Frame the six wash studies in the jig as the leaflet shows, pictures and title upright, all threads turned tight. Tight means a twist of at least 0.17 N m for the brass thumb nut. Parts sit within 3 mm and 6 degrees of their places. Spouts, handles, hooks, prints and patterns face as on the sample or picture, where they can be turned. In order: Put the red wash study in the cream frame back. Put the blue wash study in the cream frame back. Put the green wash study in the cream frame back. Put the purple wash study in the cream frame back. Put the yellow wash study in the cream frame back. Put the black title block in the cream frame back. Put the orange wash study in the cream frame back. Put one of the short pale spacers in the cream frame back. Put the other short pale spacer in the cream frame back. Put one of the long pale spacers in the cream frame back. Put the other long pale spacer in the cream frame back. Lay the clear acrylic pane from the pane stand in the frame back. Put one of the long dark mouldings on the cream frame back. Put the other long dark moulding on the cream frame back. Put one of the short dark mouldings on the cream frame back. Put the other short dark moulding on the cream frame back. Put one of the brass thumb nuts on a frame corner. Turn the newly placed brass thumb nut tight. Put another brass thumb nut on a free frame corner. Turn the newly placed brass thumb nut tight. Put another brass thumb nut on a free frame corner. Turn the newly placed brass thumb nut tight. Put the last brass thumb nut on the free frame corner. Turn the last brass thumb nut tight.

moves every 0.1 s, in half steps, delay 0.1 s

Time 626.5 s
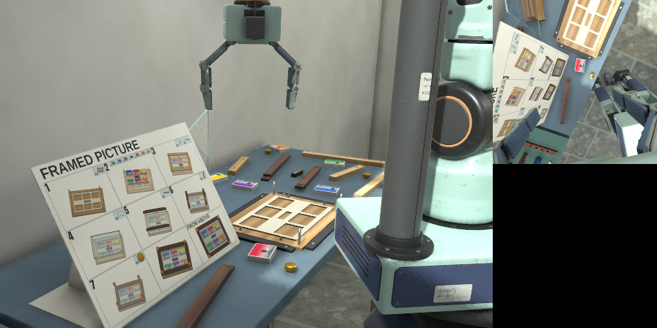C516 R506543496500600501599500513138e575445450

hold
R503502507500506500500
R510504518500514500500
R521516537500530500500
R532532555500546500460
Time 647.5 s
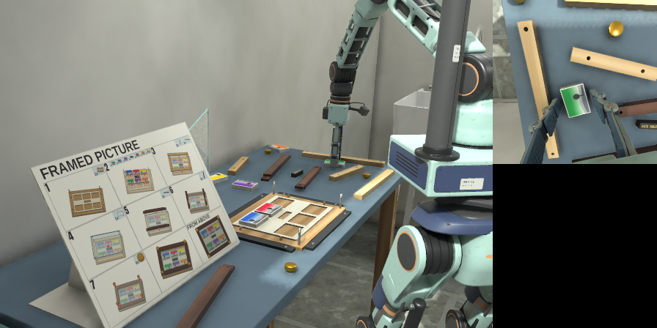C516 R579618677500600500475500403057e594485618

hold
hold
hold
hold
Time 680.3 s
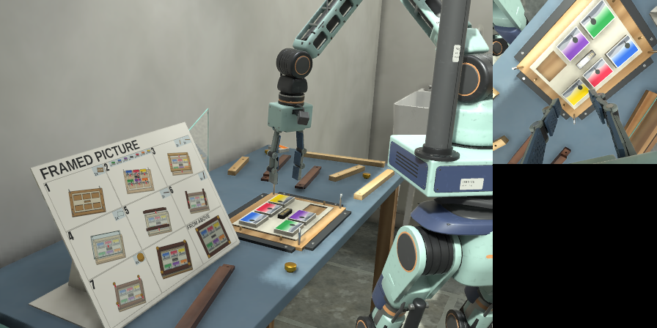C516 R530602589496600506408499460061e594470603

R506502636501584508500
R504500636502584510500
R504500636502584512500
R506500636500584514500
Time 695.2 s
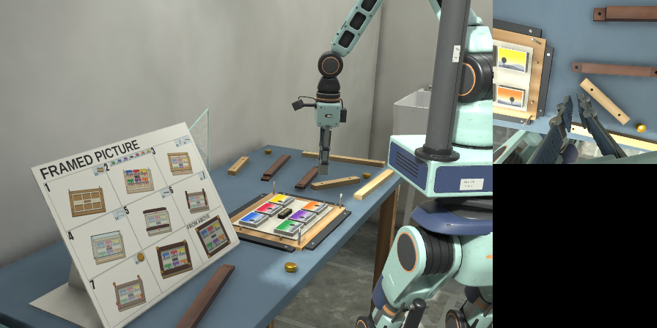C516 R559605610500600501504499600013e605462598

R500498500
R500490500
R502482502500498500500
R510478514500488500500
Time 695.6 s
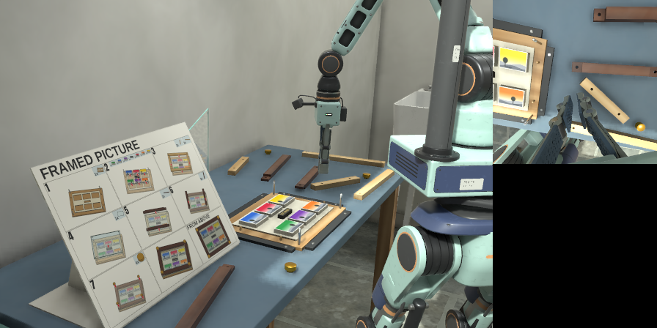C516 R559603610500600501504499600013e607461598

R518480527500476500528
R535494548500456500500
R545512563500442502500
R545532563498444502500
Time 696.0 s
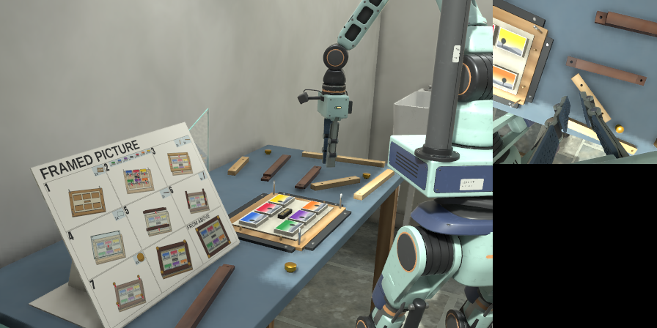C516 R566602620500600501473499596037e615461603

R537544550500454500500
R520540529500470500500
R508528511500486500500
R503514505
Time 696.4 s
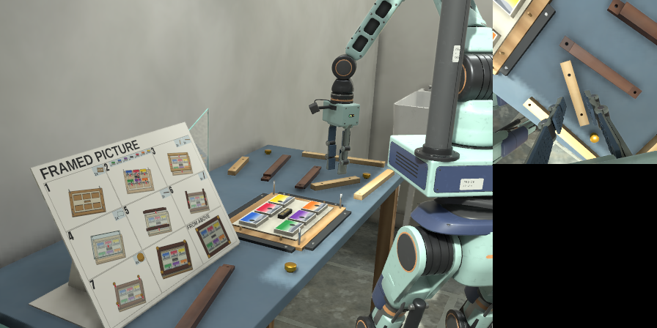C516 R572610627500600499451501587041e618468612

hold
hold
hold
R500508500
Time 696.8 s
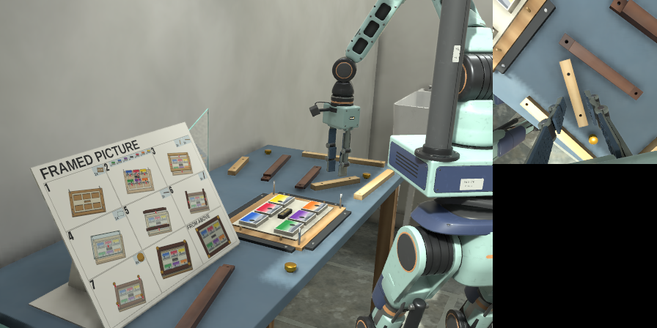C516 R572611627500600500451500587041e618468612

R500516498502500500500
R500528500
R500534500
R500530500
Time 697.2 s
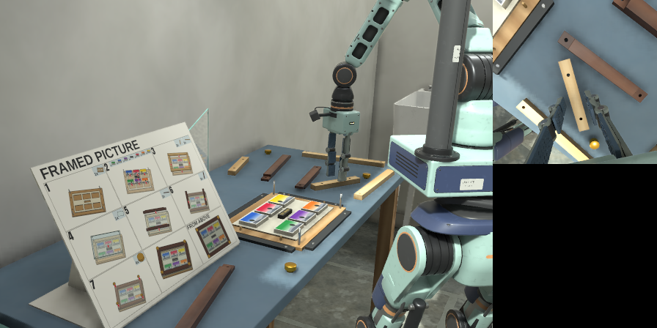C516 R572616627500600500451500587041e614470614

R500518498
R500508500
hold
hold
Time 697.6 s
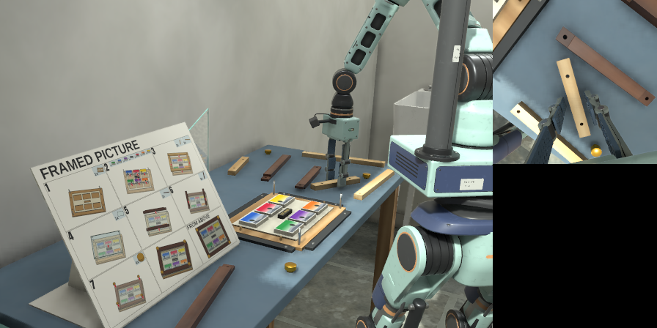C516 R572619627500600500451500587041e612472615

R500500500500500500472
hold
hold
hold
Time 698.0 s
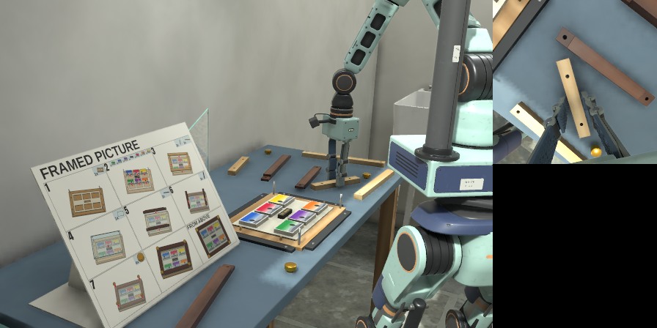C516 R572619627500600501451500587024e612472615

hold
hold
hold
hold
R500486500
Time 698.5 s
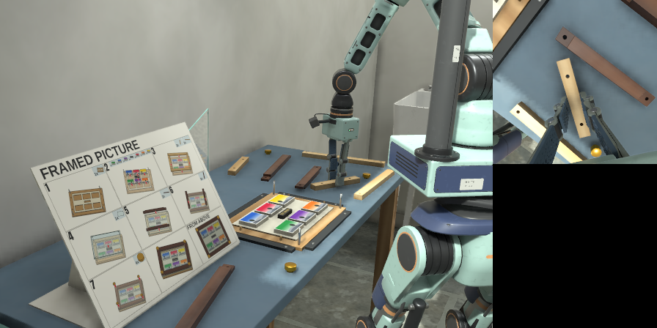C516 R572619627500600501451500587023e612472615

R498470498500502500500
R492450485500512500500
R480440469500526500500
R464450444500542498500
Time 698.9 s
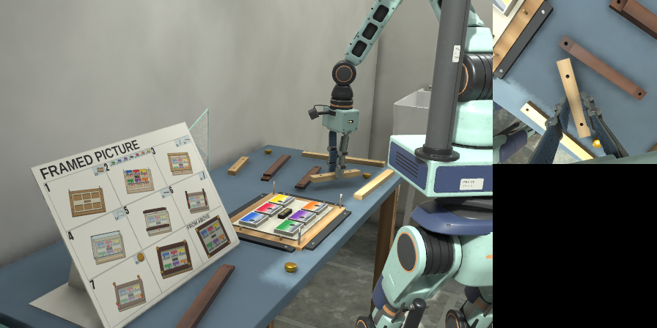C516 R569609624500600501460499592023e615465608

R449474424498558498500
R439492408498568500500
R434498399500572500500
R436502402500572500500
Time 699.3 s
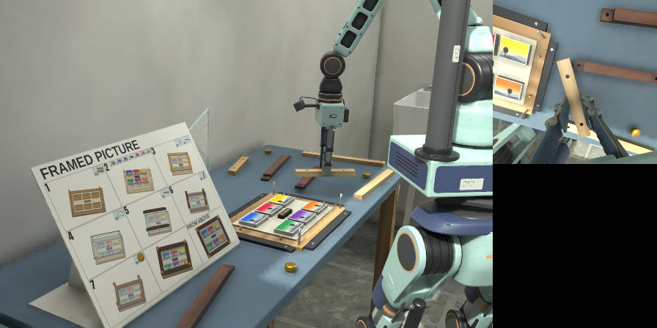C516 R556605605500600501507499600023e602461595

R441508408500568498500
R455518433500552500500
R471528453500536500500
R485528476500520502500
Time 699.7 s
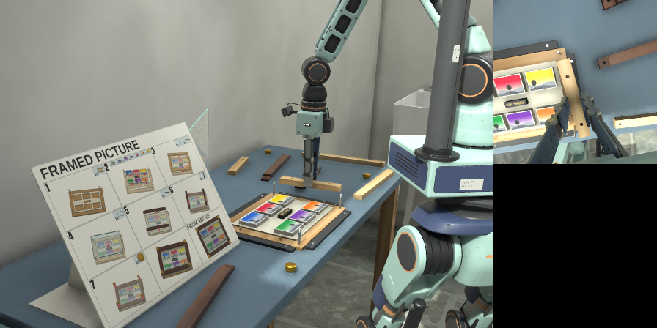C516 R546609590501600502546497589023e589463585

R493522491500508502500
hold
hold
hold
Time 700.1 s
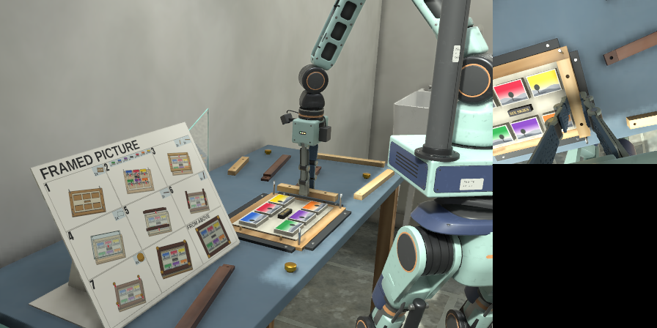C516 R545612588500600502549498587023e586464585

hold
R500502502
R498506502
R498508502
R498510500
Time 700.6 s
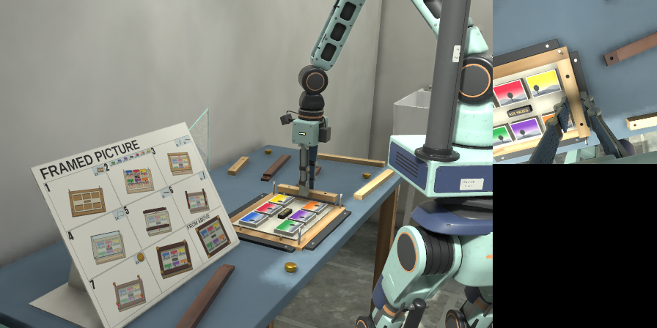C516 R545613589501600502549498587023e585465585

R500510500
R500510500
R500512500
R500512500
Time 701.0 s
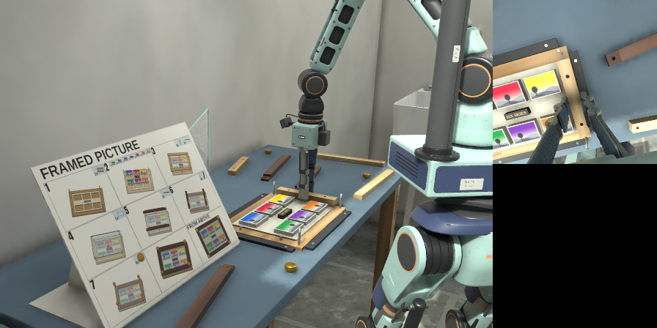C516 R545615589500600502549498587023e583467585

R500508500
hold
hold
R500502500500500500510
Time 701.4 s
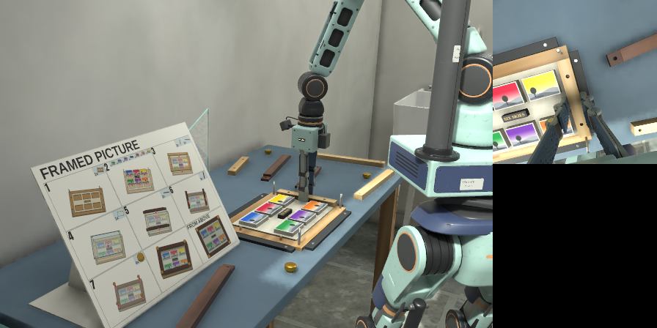C516 R545616589500600502549498587023e583467585

R500502500500500500509
R500500500
hold
hold
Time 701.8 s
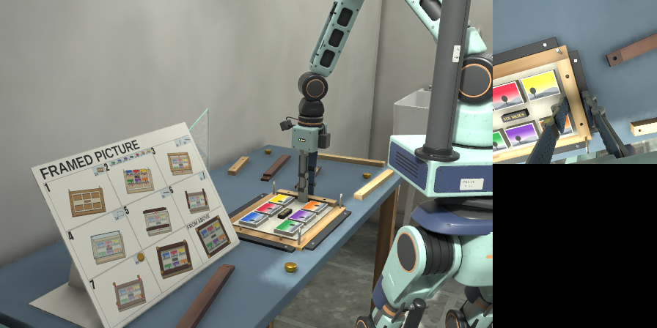C516 R545616589500600502549498587032e583467585

hold
R500488500
R497470504500496500500
R489448517500486500500
R479436533500476500508
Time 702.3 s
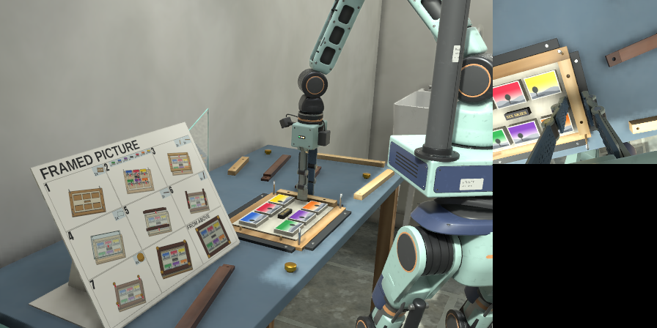C516 R544612589500600502547498588032e588464586

R465446558498460498500
R452466578498444498500
R440486594498434500500e507540576
R437496600500432502500e500554581
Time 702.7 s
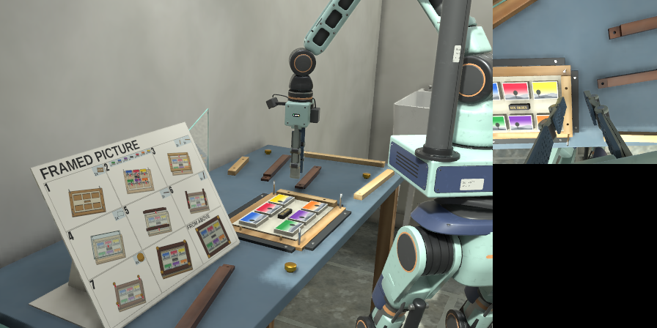C516 R536602603501600502514498599040e593467597

R434500605500430502500e494562578
R434500605500430502500
R434500605500428502500
R436502606502430502500
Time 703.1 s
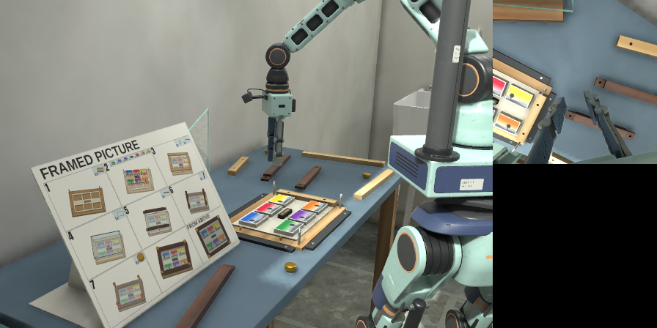C516 R522601626501600500462500593040e591482613

R434502605502430502500
R434502603502430502500
R437506600501432504500
R440512594501434504500
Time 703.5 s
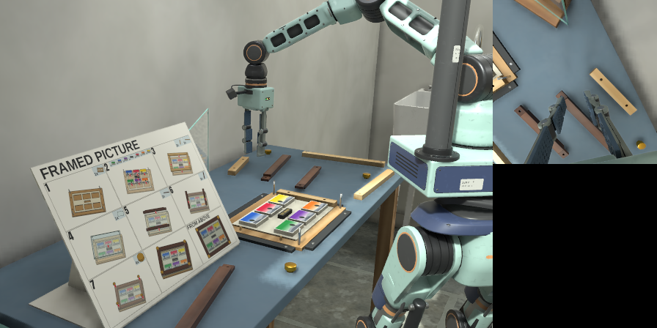C516 R508602649501600499421501561040e583503622

R452528576504444503500
R466540554504458503500
R477536529504476503500
R488524512504490503500
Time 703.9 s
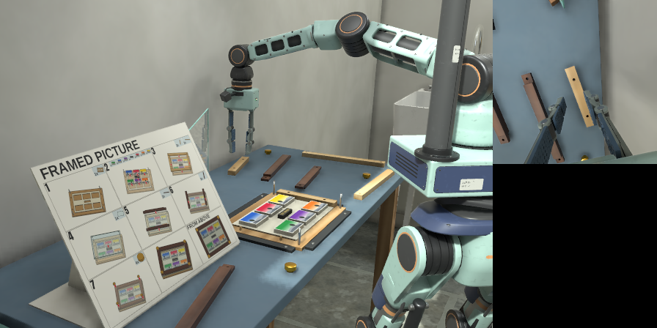C516 R500608663501600499404501528040e574522621

hold
R496502499
hold
R498500500500500500500
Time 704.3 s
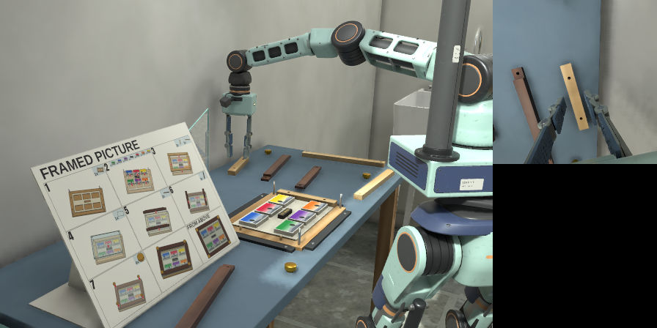C516 R499610664500600500403500526040e574523621

hold
hold
R499508492
R500516486500498500500
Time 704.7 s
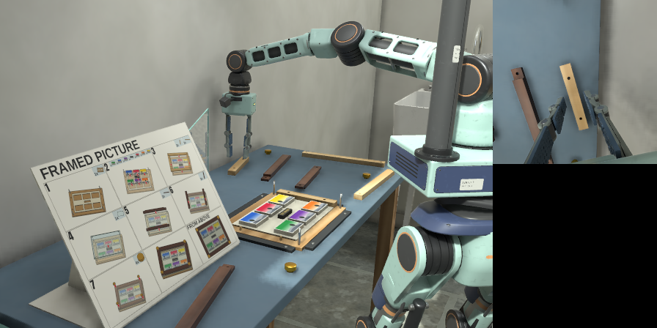C516 R499610664500600500403500526040e574523621

R499528490
R500534498
R500532500
R500520500
